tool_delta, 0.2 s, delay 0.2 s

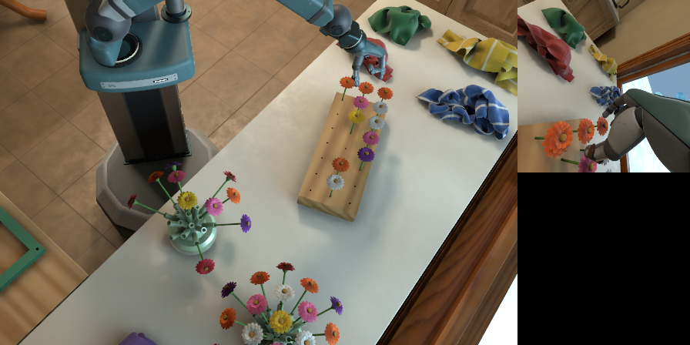R 342 1006 894, 12 94 -32, 93 0 36, 39, tips 15 10 124, 15 84 125, 6 43 74. Base. Camera 1177, 2 87 50, 100 -3 0

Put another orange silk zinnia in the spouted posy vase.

R510500528500500500490t500506500i500491500m500500499
